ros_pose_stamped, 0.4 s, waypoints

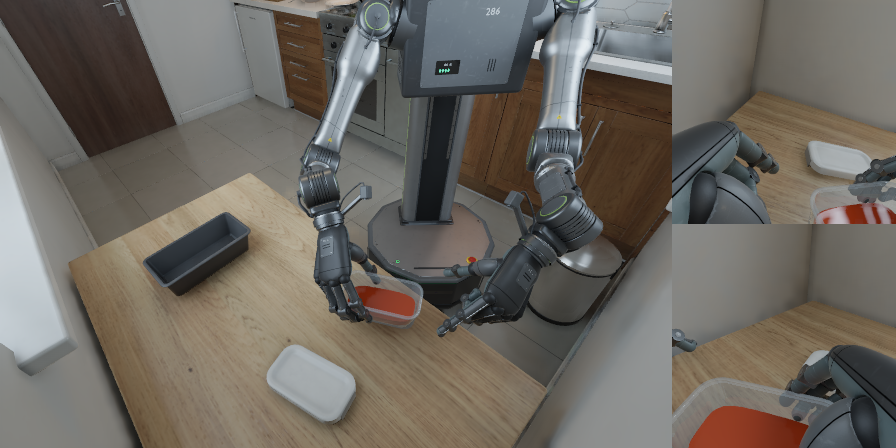R 772 -294 80, 14 53 -84, 97 -26 0, 75, tips 18 11 148, 25 108 151, 5 101 150, -15 102 145, -32 100 132. L 810 -148 121, -19 -71 -68, -97 26 0, 83, tips 18 13 147, 18 -124 148, 8 -52 88, -12 -48 79, -25 -47 71. Camera 1202 -302 680, -73 -8 -67, -5 100 -7
right_pose: {position: {x: 0.7716, y: -0.2945, z: 0.0804}, orientation: {x: -0.760, y: -0.584, z: -0.226, w: 0.174}}
right_gripper: {position: 0.0755}
right_thumb: {thumb_x: 0.0185, thumb_y: 0.0109, thumb_z: 0.1481}
right_index: {index_x: 0.0247, index_y: 0.1077, index_z: 0.1507}
right_middle: {middle_x: 0.0047, middle_y: 0.1007, middle_z: 0.1496}
right_ring: {ring_x: -0.0149, ring_y: 0.1021, ring_z: 0.1449}
right_little: {little_x: -0.0316, little_y: 0.0998, little_z: 0.1316}
left_pose: {position: {x: 0.8102, y: -0.1485, z: 0.1206}, orientation: {x: 0.559, y: -0.728, z: 0.242, w: 0.315}}
left_gripper: {position: 0.0825}
left_thumb: {thumb_x: 0.0182, thumb_y: 0.0126, thumb_z: 0.1470}
left_index: {index_x: 0.0180, index_y: -0.1239, index_z: 0.1478}
left_middle: {middle_x: 0.0075, middle_y: -0.0515, middle_z: 0.0883}
left_ring: {ring_x: -0.0117, ring_y: -0.0482, ring_z: 0.0786}
left_little: {little_x: -0.0255, little_y: -0.0468, little_z: 0.0706}

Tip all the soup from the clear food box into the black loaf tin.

right_pose: {position: {x: 0.7591, y: -0.3317, z: 0.1286}, orientation: {x: -0.764, y: -0.578, z: -0.227, w: 0.172}}
right_gripper: {position: 0.0608}
right_thumb: {thumb_x: 0.0191, thumb_y: 0.0341, thumb_z: 0.1462}
right_index: {index_x: 0.0249, index_y: 0.1025, index_z: 0.1513}
right_middle: {middle_x: 0.0047, middle_y: 0.0816, middle_z: 0.1455}
right_ring: {ring_x: -0.0149, ring_y: 0.1016, ring_z: 0.1449}
right_little: {little_x: -0.0327, little_y: 0.1041, little_z: 0.1302}
left_pose: {position: {x: 0.8101, y: -0.1484, z: 0.1205}, orientation: {x: 0.559, y: -0.728, z: 0.242, w: 0.315}}
left_gripper: {position: 0.0822}
left_thumb: {thumb_x: 0.0182, thumb_y: 0.0125, thumb_z: 0.1471}
left_index: {index_x: 0.0179, index_y: -0.1238, index_z: 0.1480}
left_middle: {middle_x: 0.0075, middle_y: -0.0521, middle_z: 0.0875}
left_ring: {ring_x: -0.0117, ring_y: -0.0483, ring_z: 0.0788}
left_little: {little_x: -0.0252, little_y: -0.0468, little_z: 0.0706}
